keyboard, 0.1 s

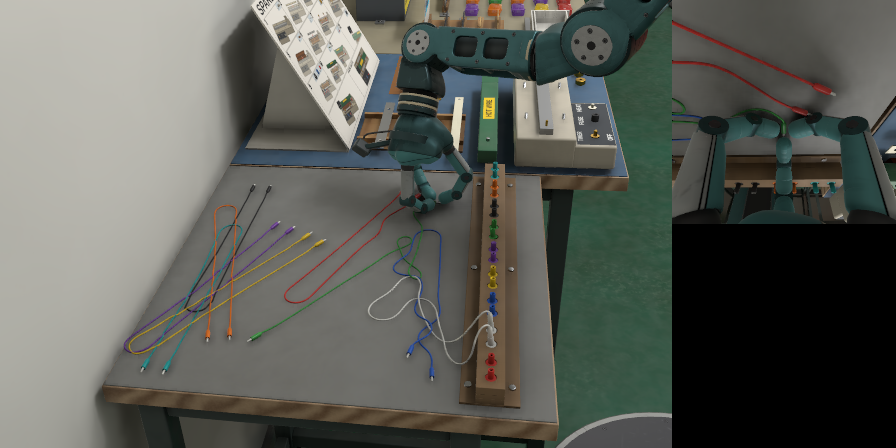R 118 678 1098, 22 97 -4, 64 -11 76, 13, tips 0 -15 136, 13 7 136, -13 7 136. Base. Camera 677, -3 54 84, 100 6 0

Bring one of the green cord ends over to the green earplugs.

> x8 thumb 0 2 0 index -2 -1 0 middle 2 -1 1
